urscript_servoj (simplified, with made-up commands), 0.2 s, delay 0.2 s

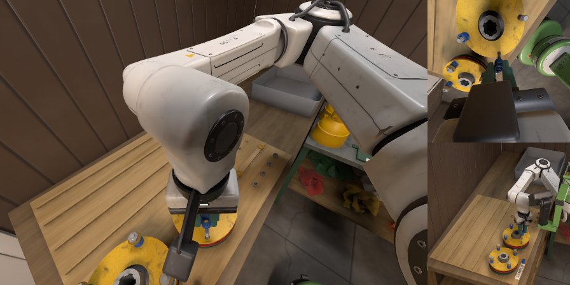R joints 56 99 -86 139 -81 86 -46, 576 49 996, 0 0 -100, -77 -63 0, 19. Torso joints 377. Base. Camera 493 130 1302, 44 -56 -70, -79 -62 0
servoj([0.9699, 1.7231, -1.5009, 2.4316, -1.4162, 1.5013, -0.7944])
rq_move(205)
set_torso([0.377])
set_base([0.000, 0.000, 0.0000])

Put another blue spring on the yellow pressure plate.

servoj([0.9435, 1.7001, -1.5531, 2.4479, -1.4721, 1.4832, -0.7554])
rq_move(255)
